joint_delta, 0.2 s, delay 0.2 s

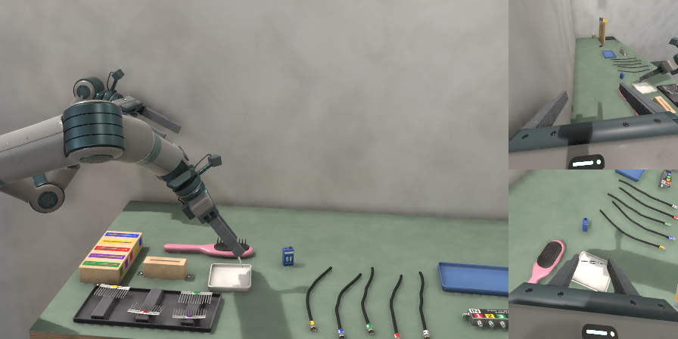R joints -45 125 29 115 -116 52 86, 656 -456 93, 53 -20 -82, -35 -94 0, 69. L joints 51 -2 -13 111 -141 94 2, 713 -31 255, 60 -69 -40, -71 -69 11, 128. Torso joints 604. Camera -179 -1740 807, 54 78 -33, 82 -57 1

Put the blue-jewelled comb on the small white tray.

R462508506502447515576497 L500500500501500500500500
